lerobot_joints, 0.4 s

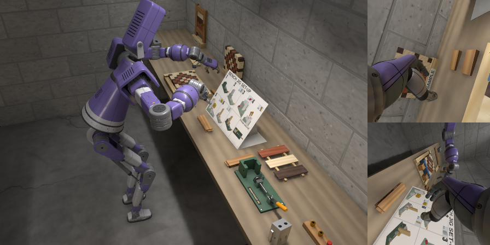R joints 61 92 -29 134 103 -40 -65, 438 -227 1029, 64 0 -77, 0 100 0, 43, tips 15 18 125, 24 76 126, 6 76 125, -10 41 66. L joints 93 44 -64 89 37 -58 8, 681 234 935, 33 36 -87, -85 51 -11, 35, tips 15 -12 124, 15 -81 126, 6 -44 74, -10 -40 66. Torso joints 404. Base. Camera -183 -1583 1966, 27 76 -59, 94 -33 0
{"right_j1.pos": 61.2, "right_j2.pos": 92.3, "right_j3.pos": -28.9, "right_j4.pos": 133.8, "right_j5.pos": 102.8, "right_j6.pos": -39.7, "right_j7.pos": -65.5, "right_grip.pos": 44, "right_thumb_x.pos": 15.2, "right_thumb_y.pos": 18.1, "right_thumb_z.pos": 124.5, "right_index_x.pos": 24.1, "right_index_y.pos": 75.7, "right_index_z.pos": 125.9, "right_middle_x.pos": 6.5, "right_middle_y.pos": 75.6, "right_middle_z.pos": 125.4, "right_ring_x.pos": -10.0, "right_ring_y.pos": 40.6, "right_ring_z.pos": 66.4, "left_j1.pos": 92.8, "left_j2.pos": 44.0, "left_j3.pos": -63.7, "left_j4.pos": 88.8, "left_j5.pos": 37.4, "left_j6.pos": -58.3, "left_j7.pos": 8.1, "left_grip.pos": 37, "left_thumb_x.pos": 14.8, "left_thumb_y.pos": -12.3, "left_thumb_z.pos": 124.5, "left_index_x.pos": 14.9, "left_index_y.pos": -81.2, "left_index_z.pos": 125.6, "left_middle_x.pos": 6.1, "left_middle_y.pos": -43.6, "left_middle_z.pos": 74.4, "left_ring_x.pos": -10.0, "left_ring_y.pos": -40.0, "left_ring_z.pos": 66.2, "t1.pos": 404.4, "forward.pos": 0.0, "left.pos": 0.0, "turn_left.pos": 0.0}

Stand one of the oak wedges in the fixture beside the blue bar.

{"right_j1.pos": 84.4, "right_j2.pos": 112.9, "right_j3.pos": -64.5, "right_j4.pos": 129.9, "right_j5.pos": 141.5, "right_j6.pos": -30.9, "right_j7.pos": -118.0, "right_grip.pos": 44, "right_thumb_x.pos": 15.2, "right_thumb_y.pos": 17.4, "right_thumb_z.pos": 124.5, "right_index_x.pos": 24.1, "right_index_y.pos": 75.7, "right_index_z.pos": 125.9, "right_middle_x.pos": 6.5, "right_middle_y.pos": 75.6, "right_middle_z.pos": 125.4, "right_ring_x.pos": -10.0, "right_ring_y.pos": 40.6, "right_ring_z.pos": 66.0, "left_j1.pos": 95.6, "left_j2.pos": 27.4, "left_j3.pos": -63.9, "left_j4.pos": 75.5, "left_j5.pos": 29.8, "left_j6.pos": -71.0, "left_j7.pos": 23.3, "left_grip.pos": 37, "left_thumb_x.pos": 14.9, "left_thumb_y.pos": -12.7, "left_thumb_z.pos": 124.5, "left_index_x.pos": 14.9, "left_index_y.pos": -80.9, "left_index_z.pos": 125.6, "left_middle_x.pos": 6.1, "left_middle_y.pos": -43.6, "left_middle_z.pos": 73.7, "left_ring_x.pos": -10.0, "left_ring_y.pos": -40.0, "left_ring_z.pos": 66.5, "t1.pos": 404.8, "forward.pos": 0.1, "left.pos": 0.1, "turn_left.pos": 0.0}
